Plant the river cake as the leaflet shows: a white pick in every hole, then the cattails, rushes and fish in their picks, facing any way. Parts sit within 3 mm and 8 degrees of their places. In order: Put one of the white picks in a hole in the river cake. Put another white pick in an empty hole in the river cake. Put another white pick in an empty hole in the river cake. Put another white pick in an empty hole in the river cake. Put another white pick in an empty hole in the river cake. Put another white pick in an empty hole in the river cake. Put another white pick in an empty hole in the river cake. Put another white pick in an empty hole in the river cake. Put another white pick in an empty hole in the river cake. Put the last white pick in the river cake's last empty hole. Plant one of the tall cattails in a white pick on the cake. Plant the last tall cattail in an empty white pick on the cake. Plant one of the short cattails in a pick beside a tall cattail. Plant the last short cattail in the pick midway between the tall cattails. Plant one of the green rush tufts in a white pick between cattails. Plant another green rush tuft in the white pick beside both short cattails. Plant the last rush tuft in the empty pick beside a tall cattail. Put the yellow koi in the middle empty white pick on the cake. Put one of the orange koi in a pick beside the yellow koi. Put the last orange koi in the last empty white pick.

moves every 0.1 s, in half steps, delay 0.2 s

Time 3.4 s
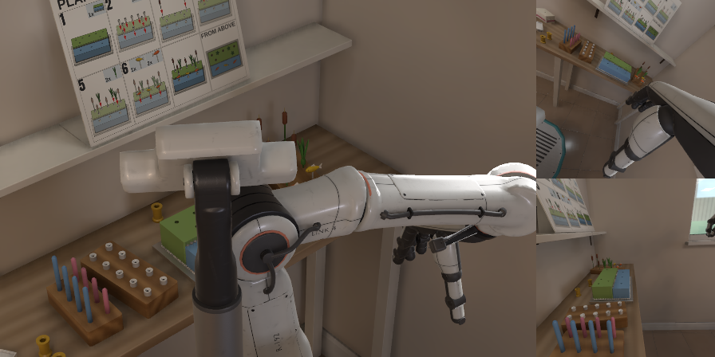C535 R563751525501600500458500591136t521485675i530648677m506649678r482650673l460647646e488668457

hold
B502498500
B507491500
R500500503 B514483500
B521474500
B527467500
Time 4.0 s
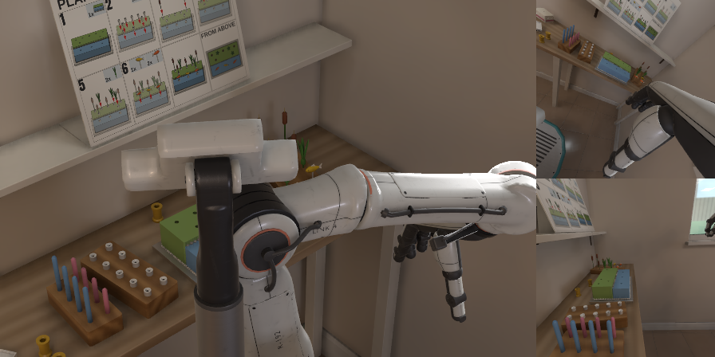C535 R564751527501600501458500591136t521485675i530648677m506649678r482650673l460647646e489668458

B532460500
B536455500
B539452500
B541450500
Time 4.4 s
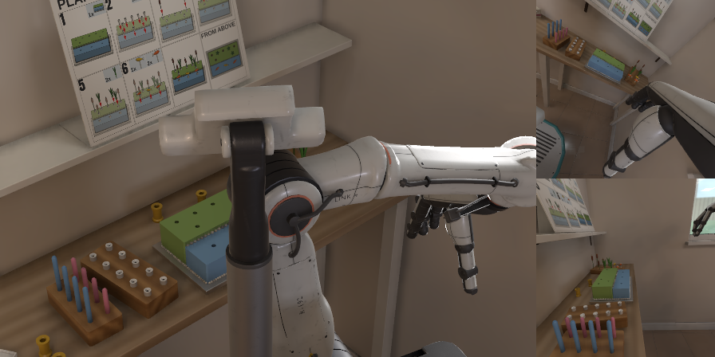C535 R573751546501600501458500591136t521485675i530648677m506649678r482650673l460647646e497668474

B542448500
B541449500
B540451500
B537454500
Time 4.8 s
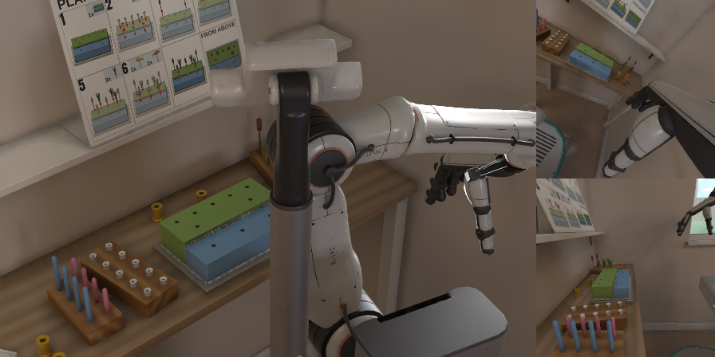C535 R585751571501600500458500591136t521485675i530648677m506649678r482650673l460647646e509668500

B533459500
B528465500
B523472500
B516480500
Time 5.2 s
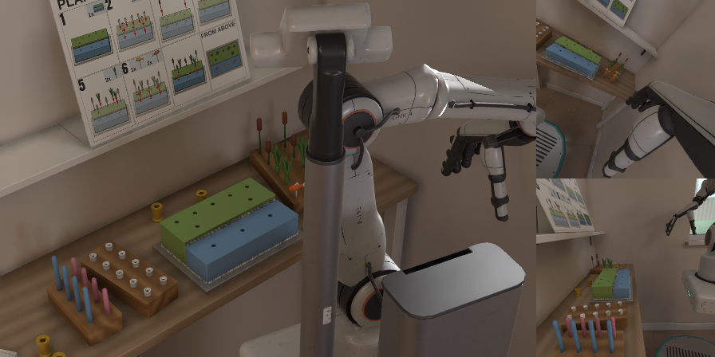C535 R596751594501600500458500591136t521485675i530648677m506649678r482650673l460647646e520668523

B509489500
hold
hold
hold
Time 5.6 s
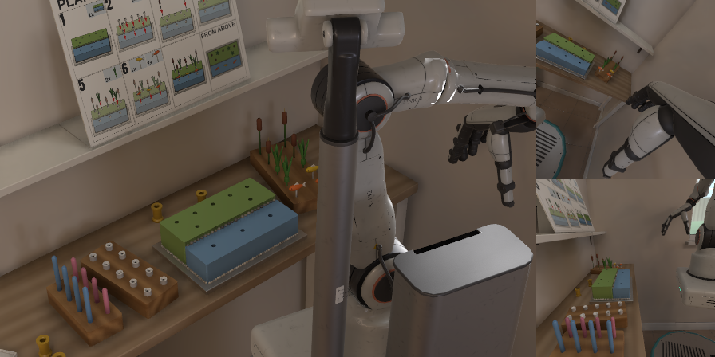C535 R600751603501600500458500591136t521485675i530648677m506649678r482650673l460647646e526668534

hold
hold
hold
R500508500e500508500
R500518500e500518500
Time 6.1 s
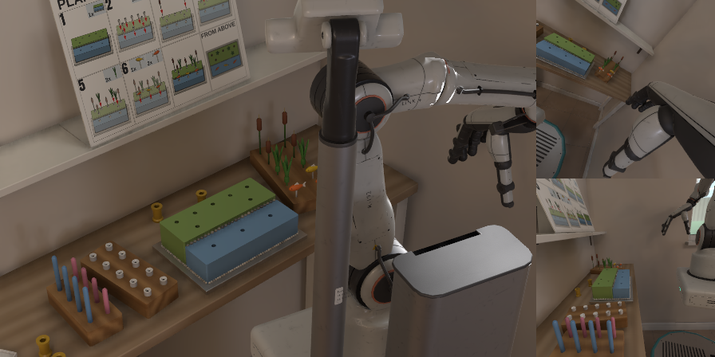C535 R600751602501600500458500591136t521485675i530648677m506649678r482650673l460647646e526668534

R498528501e500530500
R498536501e500538500
R498544501e500542500
R500554500e501542502
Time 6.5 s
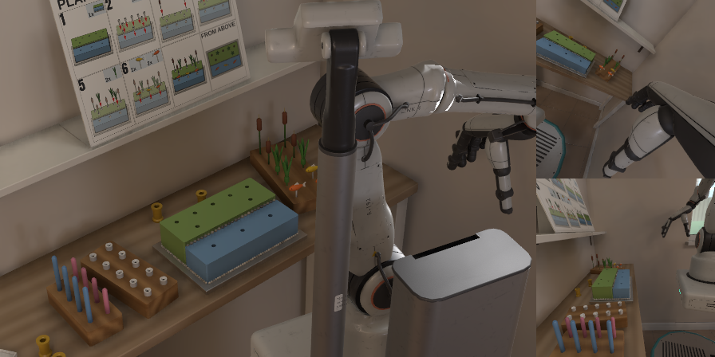C535 R600756602501600500458500591136t521485675i530648677m506649678r482650673l460647646e526671534

R500548500e501542502
R500544500e500542500
R497540500e499542498
R497540500e499542498
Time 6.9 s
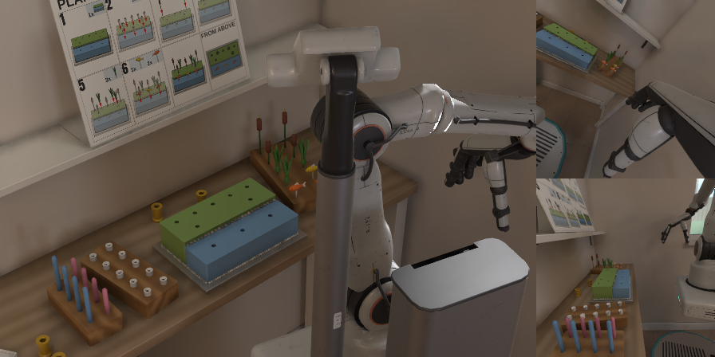C535 R600767602501600500458500591136t521485675i530648677m506649678r482650673l460647646e526680534

R500540500e500542500
R500542500e500542500
R500540500e500542500
R498540501e500542500
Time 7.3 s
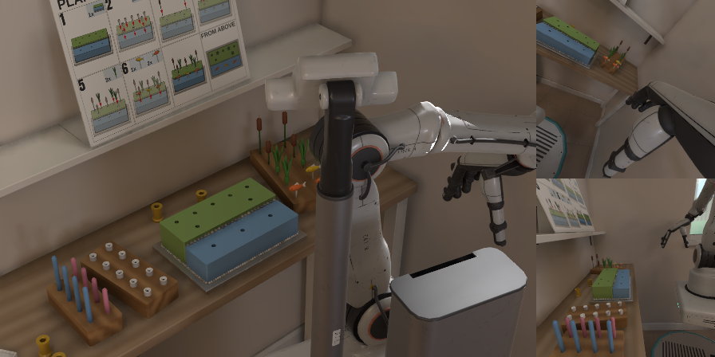C535 R600776602501600500458500591136t521485675i530648677m506649678r482650673l460647646e526689534

R498540501e500540500
R500540500e500540500
R500540500e500540500
R500540500e500540500
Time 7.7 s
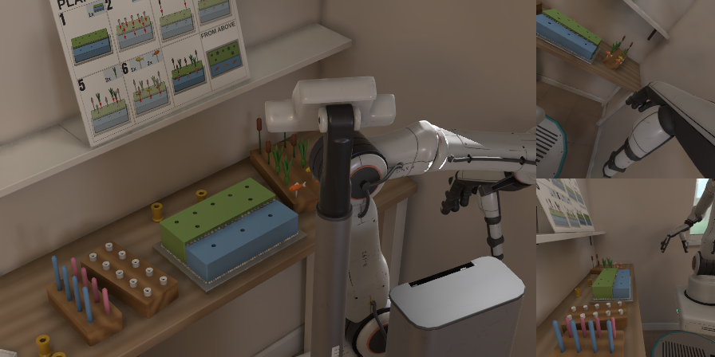C535 R600785602501600500458500591136t521485675i530648677m506649678r482650673l460647646e526698534

R498540501e500540500
R498536501e499540498
R500536500e499540498
R500538500e500542500
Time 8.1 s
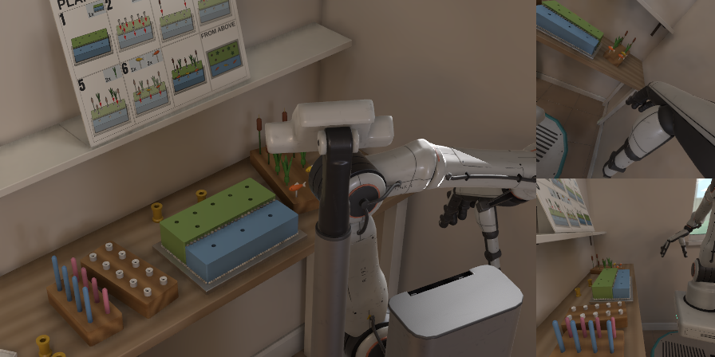C535 R600794602501600500458500591136t521485675i530648677m506649678r482650673l460647646e526707534

R500542500e500542500
R498540501e500542500
R498532501e497542500
R500520500e496534498
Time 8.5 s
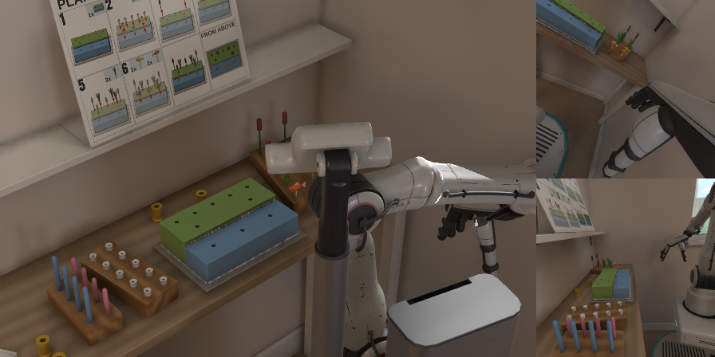C535 R600802602501600500458500591136t521485675i530648677m506649678r482650673l460647646e526716534

hold
R500502500
hold
hold
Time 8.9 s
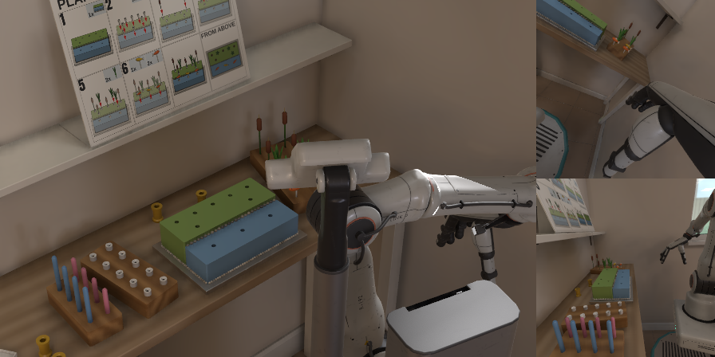C535 R600806602501600500458500591136t521485675i530648677m506649678r482650673l460647646e525723534

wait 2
Ri499500500m500496500
Ri497500500m500472496r500482502l500495503
Ri494500500m501433475r500445491l503462510
Ri493500499m502423441r502414454l509421491
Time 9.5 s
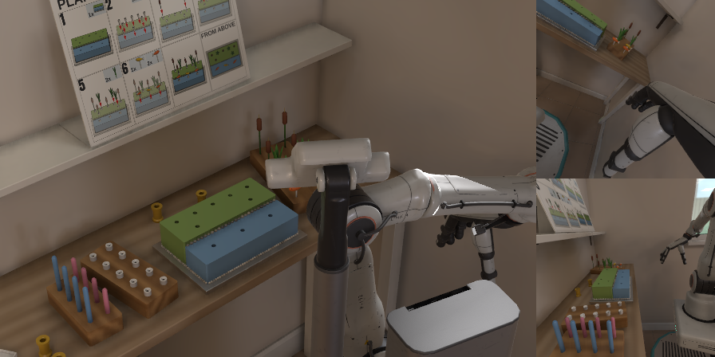C535 R600806602501600500458500591136t521485675i529649677m506646678r482649673l460647646e526723534

Rm503447436r504430429l510417449
Rm502481457r502469438l505451434
Rm501497484r501494471l501490455
Rm500500495r501500493l499502482
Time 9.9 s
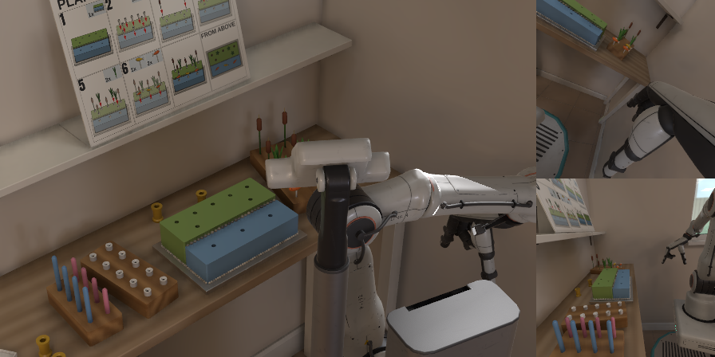C535 R600806602501600500458500591098t521484675i522644678m508563615r485557615l470556618e526723534

Rt500501500i500501500r501500494l501501493
R507494502497502497500t500506501i500495500
R517484504495502491500t500511501i500490500l501500498
R522480510490502488500t500515501i500488500
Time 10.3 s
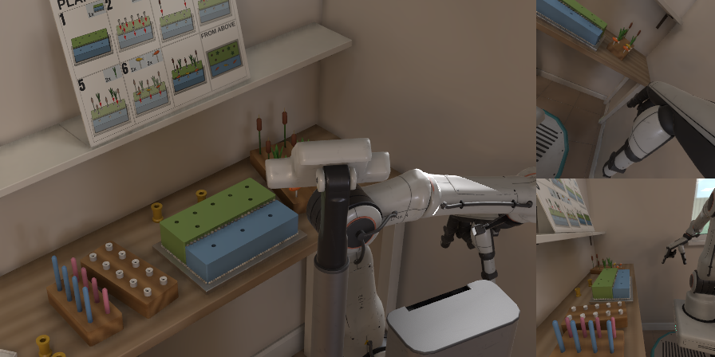C535 R600806602501600500458500591096t522485675i522643678m509562606r486557596l469555586e526723534

R523482517486504483500t499513501i499489500
R515496524479506479500t499512500i499488500
R505510527475506477500t500512500i500489500
R501520528473508475500t500510500i500489500
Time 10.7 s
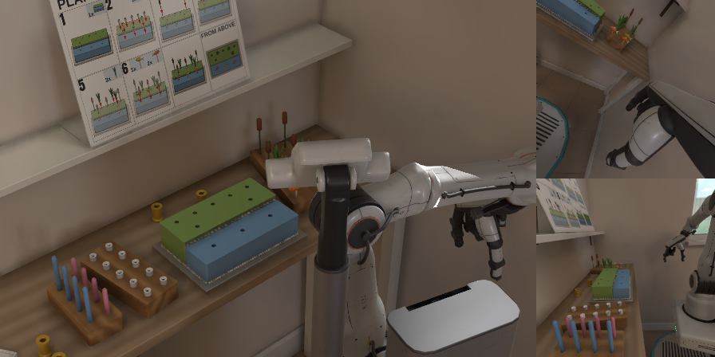C535 R606802604511599491461513591072t521502677i521628678m508562606r486557594l470555585e527722533

R504526529476510473500t500510500i500489495
R508524533484512469500t500510499i500489489
R511520538491512465500t500509495i501488481
R513514549497512463500t500509490i502489483
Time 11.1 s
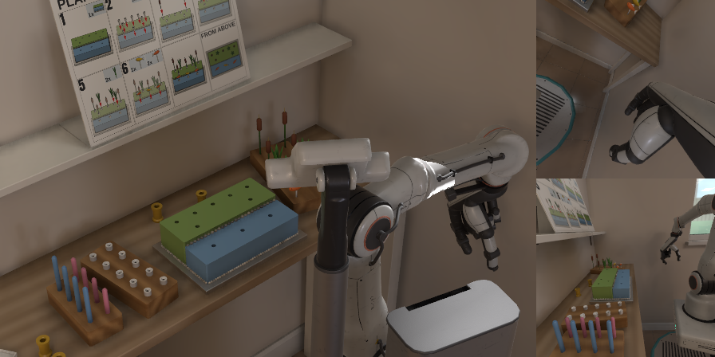C535 R607807610527592470473537589051t521515677i521612675m508562606r486557594l470555585e530722530

R513510558504510462500t501509483i502490490
R508500570514506464500t501505490i502490497
R501492584520502465500t501505489i501490500
R490488593525498471500t502508493i501495500
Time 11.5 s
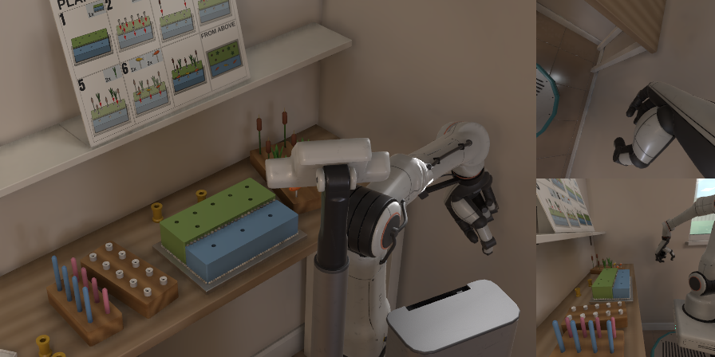C535 R612809621547581465492543590030t522528663i524597656m509562606r486557594l470555585e533722530

R479486598529494475500t501511494i500496500
R467482597531490478500t501509498
R456480593531486484500t501507500
R447480588531484489500t501502500
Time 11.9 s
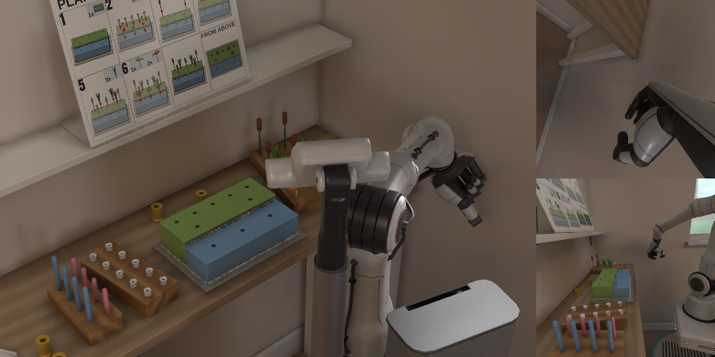C535 R610805642563575479499528596017t524538655i525590657m509562605r486557594l470555585e536722531

R440480584532482494500t500502500
R433482579530480498500t500502500
R428482573527480501500t500501499i500497499l500500499
R421482568524480503500t501500500i500499500l500501500
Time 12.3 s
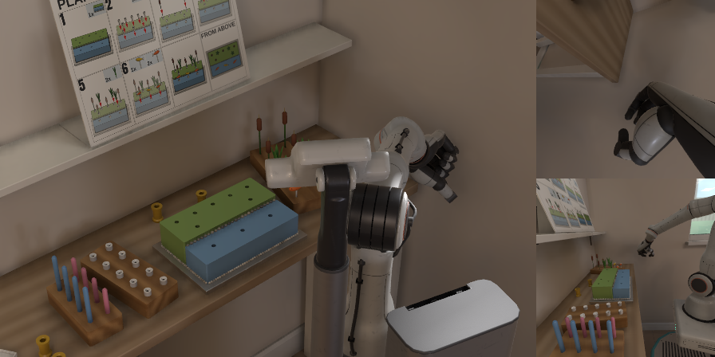C535 R598801662569573502490507599012t524542655i525589657m509562605r486557594l470555585e538722531

R418484561522478504500t500501499i500498499
R412486555519478507500t500506499i501495498m500500497r500501497l501501498
R408486550519476510500t499500500i500499500m500500501r499500500l501500500
R408486543518476511500t500500501i500501501m500500501
